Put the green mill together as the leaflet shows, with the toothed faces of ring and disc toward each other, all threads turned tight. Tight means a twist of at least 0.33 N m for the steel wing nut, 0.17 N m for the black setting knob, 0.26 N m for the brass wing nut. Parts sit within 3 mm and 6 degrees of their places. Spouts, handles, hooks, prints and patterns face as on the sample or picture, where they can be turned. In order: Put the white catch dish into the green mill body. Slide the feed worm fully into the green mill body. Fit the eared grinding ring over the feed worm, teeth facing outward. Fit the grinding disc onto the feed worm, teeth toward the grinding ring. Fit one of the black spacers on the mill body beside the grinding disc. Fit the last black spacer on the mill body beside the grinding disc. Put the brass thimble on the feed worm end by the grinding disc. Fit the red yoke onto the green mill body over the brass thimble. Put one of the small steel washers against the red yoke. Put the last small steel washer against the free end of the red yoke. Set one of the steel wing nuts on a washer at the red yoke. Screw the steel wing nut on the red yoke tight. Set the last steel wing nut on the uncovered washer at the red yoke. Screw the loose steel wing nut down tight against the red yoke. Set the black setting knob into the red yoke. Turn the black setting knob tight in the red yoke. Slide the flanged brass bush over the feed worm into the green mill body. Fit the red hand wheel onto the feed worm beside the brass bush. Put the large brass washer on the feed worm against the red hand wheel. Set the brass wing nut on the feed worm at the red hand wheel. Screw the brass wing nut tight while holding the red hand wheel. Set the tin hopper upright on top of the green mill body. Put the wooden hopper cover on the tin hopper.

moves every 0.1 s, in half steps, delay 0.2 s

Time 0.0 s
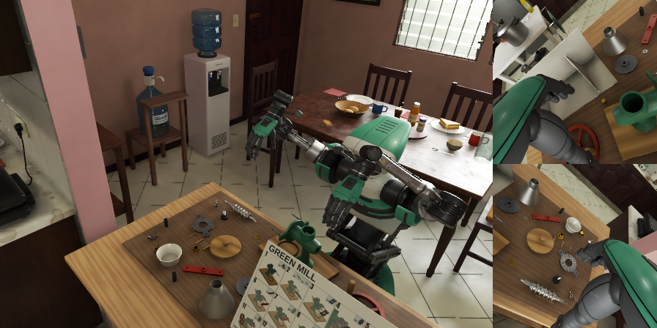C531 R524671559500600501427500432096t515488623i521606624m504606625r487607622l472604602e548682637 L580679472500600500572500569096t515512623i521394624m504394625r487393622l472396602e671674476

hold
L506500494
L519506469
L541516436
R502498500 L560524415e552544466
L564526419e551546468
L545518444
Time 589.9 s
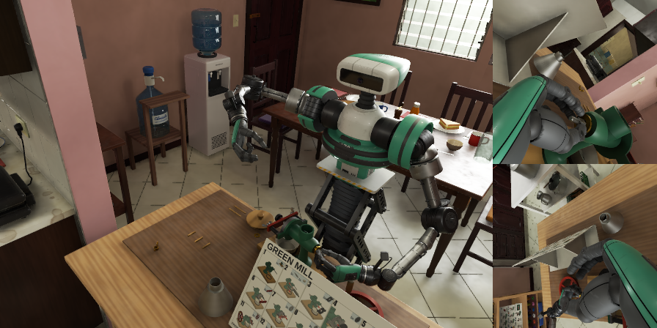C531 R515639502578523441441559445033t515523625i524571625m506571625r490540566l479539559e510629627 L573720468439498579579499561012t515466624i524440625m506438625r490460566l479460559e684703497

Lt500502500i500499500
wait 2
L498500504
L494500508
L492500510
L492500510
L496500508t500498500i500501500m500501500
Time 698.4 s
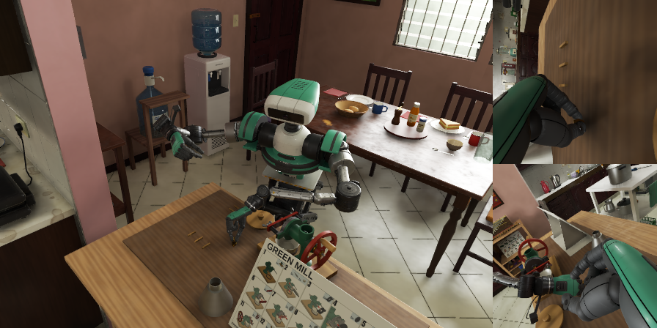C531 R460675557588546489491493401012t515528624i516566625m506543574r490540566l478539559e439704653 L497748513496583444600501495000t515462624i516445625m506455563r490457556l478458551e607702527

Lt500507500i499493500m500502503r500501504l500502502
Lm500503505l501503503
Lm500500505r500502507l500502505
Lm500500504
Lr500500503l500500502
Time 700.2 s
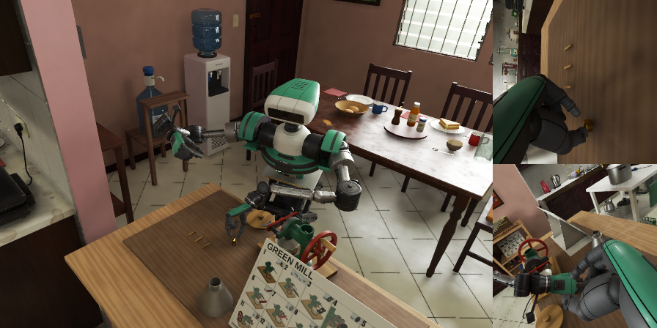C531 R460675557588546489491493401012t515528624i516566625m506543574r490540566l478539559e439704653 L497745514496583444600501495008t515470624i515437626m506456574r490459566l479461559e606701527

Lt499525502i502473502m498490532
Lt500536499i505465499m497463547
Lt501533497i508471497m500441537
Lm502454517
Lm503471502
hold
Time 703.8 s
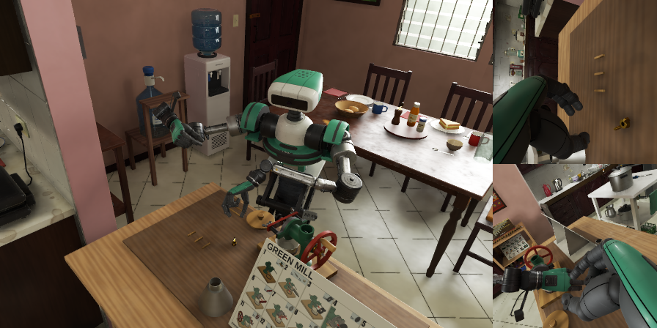C531 R460660558588546488491492401012t515528624i516566625m506543574r490540566l478539559e443697646 L498719518496582443600502495032t515477624i523429626m506430625r490460566l479461559e606693533

R500460500e513464487 L500460500e495480522
R500466498e515468487 L500466500e495484522
R498476496502500498500e516474489 L500478498502500498500e497490524
R498492496e512490489 L500494500e495506518
R500502498e506502494 Le496512510
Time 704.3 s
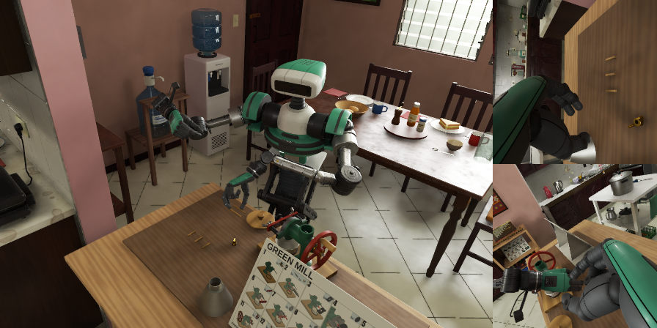C531 R460650557588546488491492401012t515528624i516566625m506543574r490540566l478539559e447688643 L498710518496583444600501495032t515477624i523429626m506430625r490460566l479461559e605689538

Re502508496
L498494498
L500496500
L500498500
L502506496506500500500
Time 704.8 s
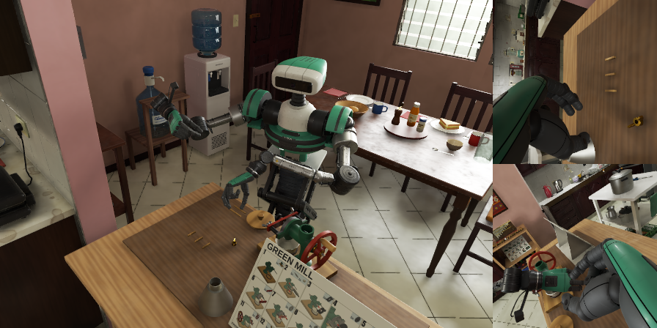C531 R459651556588546489491493401012t515528624i516566625m506543574r490540566l478539559e448689642 L498710517497583444600501495032t515477624i523429626m506430625r490460566l479461559e604690540

L503516488514500499500
L505528478522500499500
L505538470528500499500
L506542468532500501500
L506544468534500500500
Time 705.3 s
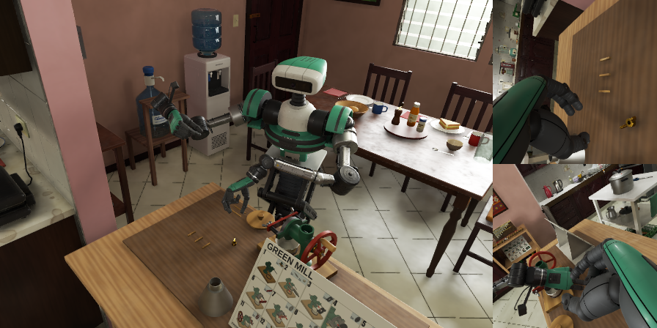C531 R460651557588546489491493401012t515528624i516566625m506543574r490540566l478539559e448689642 L499717513498591459600501496032t515477624i523429626m506430625r490460566l479461559e604692540

L506544466534500498500
L504546466534498496500
L504546466534498498500
L505544470532500499500
L505534474524500499500
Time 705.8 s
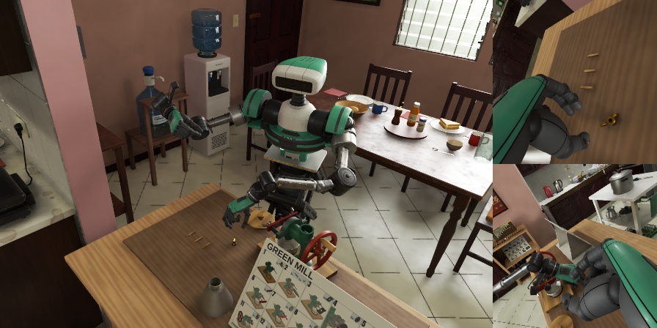C531 R460651557588546489491493401012t515528624i516566625m506543574r490540566l478539559e448688642 L500729506499599486600501497032t515477624i523429626m506430625r490460566l479461559e600694542

L503524482518500499500
L502512492
L502504498
hold
hold
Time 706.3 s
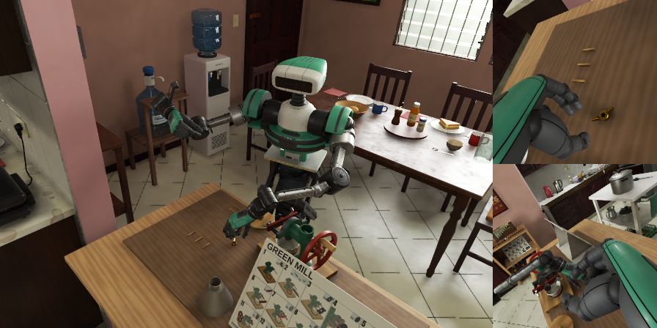C531 R459651557588546489491493401012t515528624i516566625m506543574r490540566l478539559e448688642 L501735503500600500600500497032t515477624i523429626m506430625r490460566l479461559e595694543

hold
L494516510
L489534519
L485556527
L485564527502498500500
L489558521
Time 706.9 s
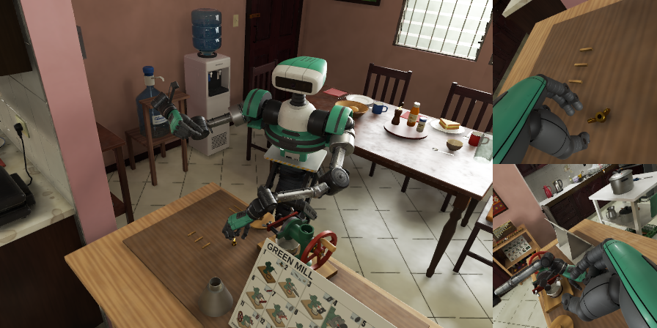C531 R460651557588546489491493401012t515528624i516566625m506543574r490540566l478539559e448688642 L499739505500600500600500497032t515477624i523429626m506430625r490460566l479461559e595697544

L494540510500500500500
L498520502
hold
hold
hold
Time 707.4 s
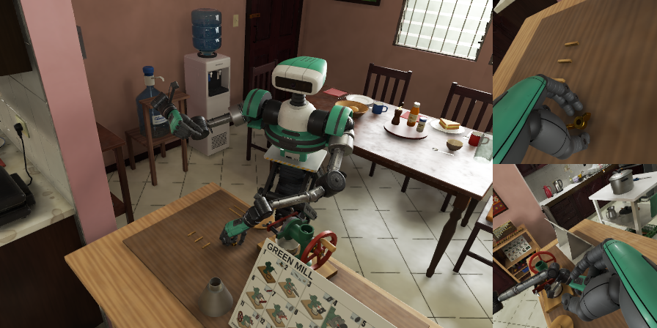C531 R460651557588546489491493401012t515528624i516566625m506543574r490540566l478539559e448688642 L497750509500600500600500497032t515477624i523430626m506430625r490460566l479461559e593700547

L502500500
L502496502i501499500
hold
hold
hold
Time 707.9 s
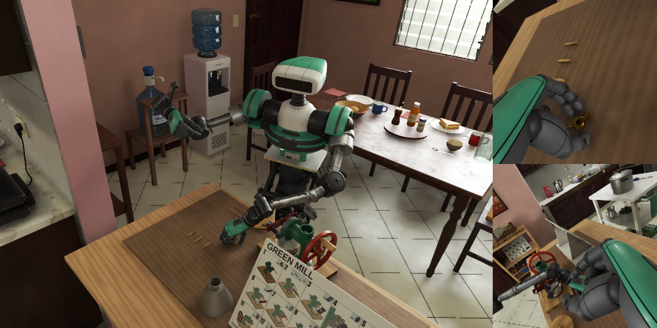C531 R459651557588546489491493401012t515528624i516566625m506543574r490540566l478539559e448689642 L497749509500600500600500497033t515477624i524429626m506430625r490460566l479461559e594700546

Li499500500
L500498500t500497500i499504500m500503500
Lt500495500i500506500m500505500
Li500506500m500505500
Lt500496500i500506500m500505500
Lt500496500i500506500m500505500
Lt500496500i500506500m500505500
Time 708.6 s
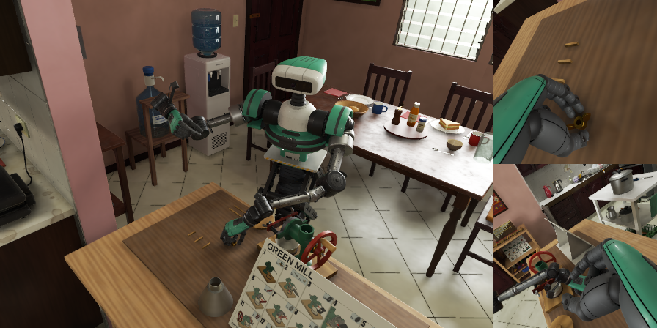C531 R460651557588546489491493401012t515528624i516566625m506543574r490540566l478539559e448688642 L497749509500600500600500497023t515473624i524435626m506435625r490460566l479461559e594700546

Lt500496500i500506500m500505500
Lt500496500i500506500m500505500
Lt500501500i500501500m500505500
Lt500496499i499503499m500501499
Lt501491497i499504498m500502498r500499498l500500498
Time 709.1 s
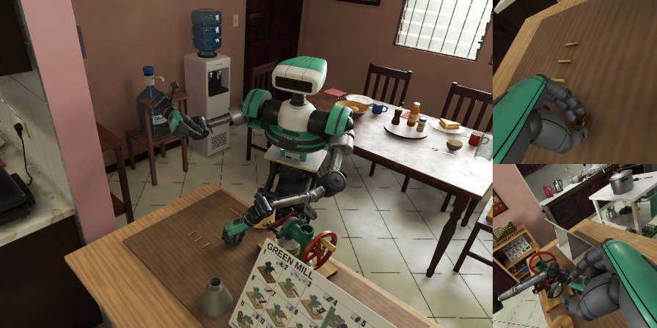C531 R460651557588546489491493401012t515528624i516566625m506543574r490540566l478539559e448688642 L497749509500600500600500497012t515469625i524443626m507441626r490460566l479461559e594700546

Lt501487497i499505498m499503498r500500497l501500497
Lt501489497r500500497
Li499505498m500505498r500500497l501499497
Lr500500497
Lr500500497l500500498
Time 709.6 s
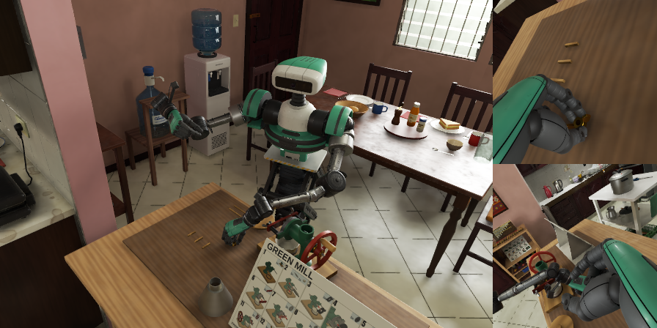C531 R460651557588546489491493401012t515528624i516566625m506543574r490540566l478539559e448688642 L497749509500600500600500497010t515468624i524443626m506441625r490460563l479461557e594700546

Lr500500497l500500498
L500496500
L500490500r500499497l500499498
L500482500
L502478500e506488492
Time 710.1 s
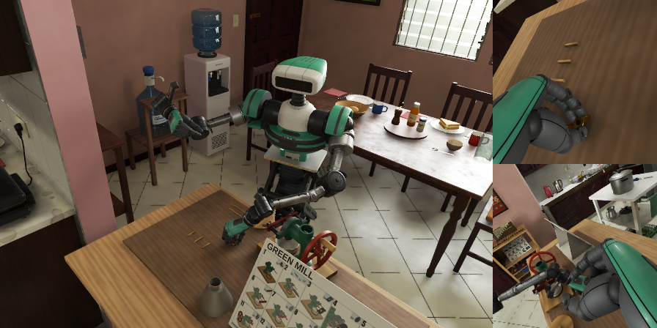C531 R460651557588546489491493401012t515528624i516566625m506543574r490540566l478539559e448688642 L497749509500600500600500497010t515468624i524443625m507441625r491460559l479460553e594700546

L502476500t501489497m499506497r499499499l500499499
L500472500r499499499
L500468502t502489497l500499499
L500460502r500499499
L500460500t502488497
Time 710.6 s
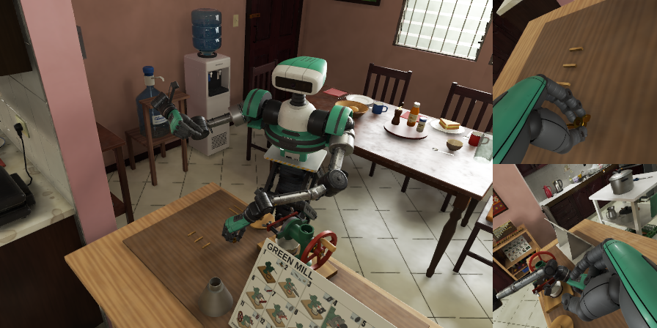C531 R460651557588546489491493401012t515528624i516566625m506543574r490540566l478539559e448688642 L497743509500600500600500497010t515468624i524443625m506441625r490458557l478459551e595697545

L502474500
L500490500
L500498500
hold
L500498502
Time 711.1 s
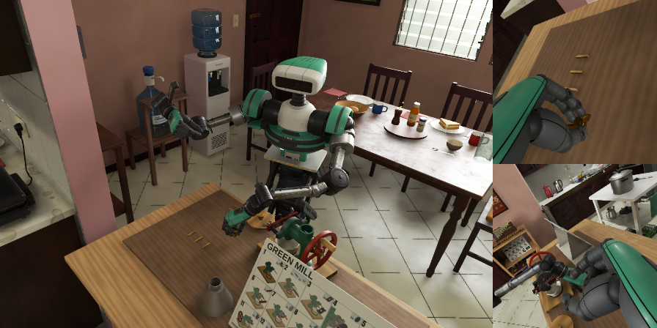C531 R460651557588546489491493401012t515528624i516566625m506543574r490540566l478539559e448688642 L497737509500600500600500497010t516467624i524443625m506441625r490458556l478458551e595696544

L500488508508494498500
L501478514516488495500
L499468518522482493500
L499464522526480493500
L499460526528478491500
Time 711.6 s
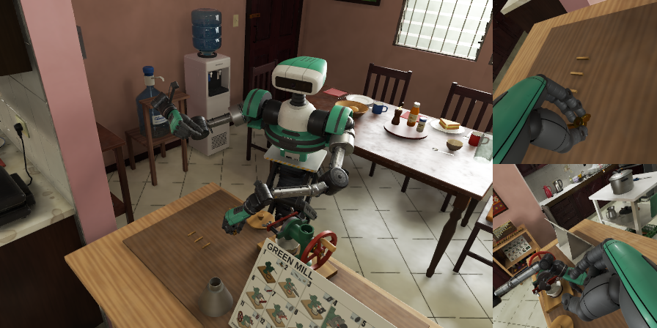C531 R460651557588546489491493401012t515528624i516566625m506543574r490540566l478539559e448688642 L497734511502600508600498503010t516467624i524443625m506441625r490458556l478458551e594694543

L499460526528478491500t500489496i499506498r500499499
L497458526530478491500
L499460526530478493500
L501462526530478493500
L501462524530478491500
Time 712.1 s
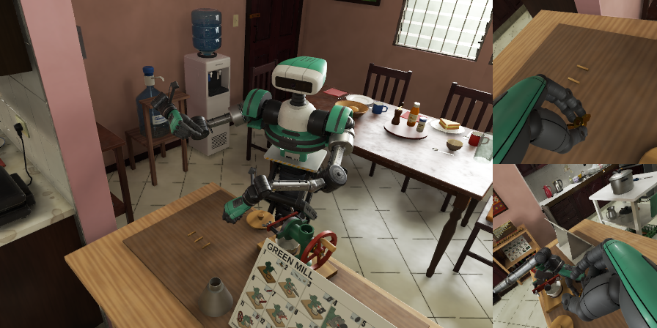C531 R459651557588546489491493401012t515528624i516566625m506543574r490540566l478539559e448688642 L497723519505593536597487522010t515468624i524443625m506441625r490457556l478458551e592691543

L499460524528478491500
L499460526528478491500
L501462528530478491500
L501462528530478491500e502492496
L501462526530478493500e504494496
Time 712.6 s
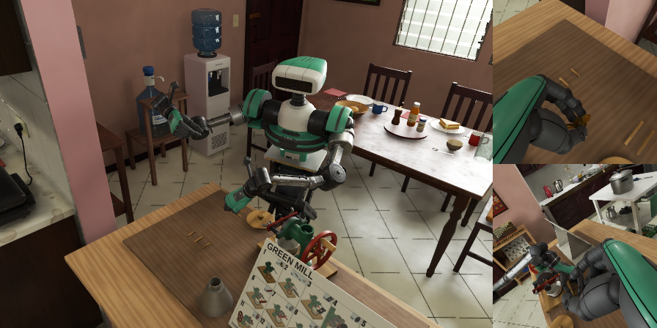C531 R459651557588546489491493401012t515528624i516566625m506543574r490540566l478539559e448688642 L497713526502582557590474535010t515468624i524444625m506441625r490457556l478458551e590689543

L501462524528478493500e504496498
L501462526528478493500
L501464528530478491500
L503464528530480491500
L503462528530480491500
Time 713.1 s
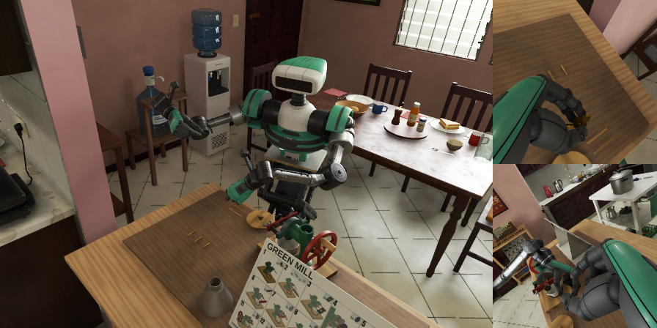C531 R460651557588546489491493401012t515528624i516566625m506543574r490540566l478539559e448688642 L497702534493563577578456544010t515468624i524444625m506441625r490457556l478458551e592689542

L503462528530478493500
L501464528530478493500
L501464528528478491500
L503464528528478491500
L503462528530478493500
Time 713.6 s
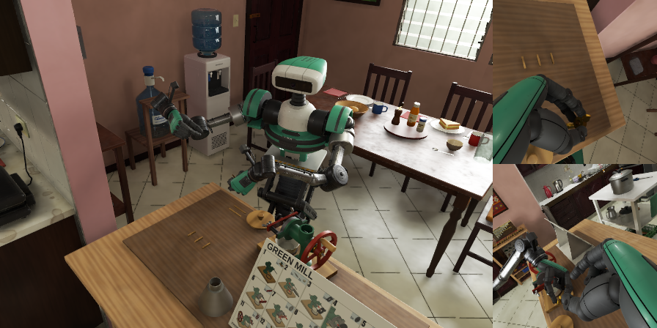C531 R460651557588546489491493401012t515528624i516566625m506543574r490540566l478539559e448688642 L496692542480542588566439544010t515468624i524444625m506441625r490457556l478458551e593691542

L503462530530478493500
L501464530530478491500
L503464530530478491500
L503462530530478491500
L503462530530478493500
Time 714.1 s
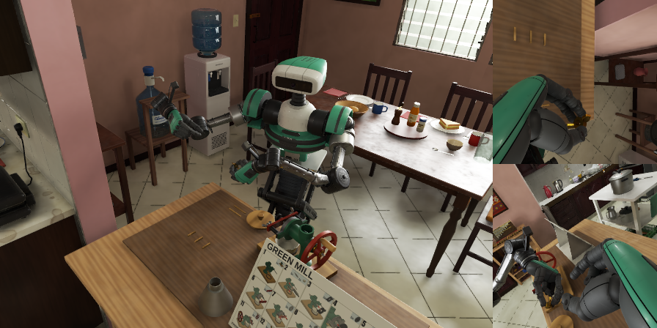C531 R460651557588546489491493401012t515528624i516566625m506543574r490540566l478539559e448688642 L496682549466523591553425539010t515468624i524444625m506441625r490457556l478458551e596694543

L501464532528480493500
L501466530528480493500e514506499
L503468526524482493500e512504497
L503474522520484493500
L501486512512492497500t502488497
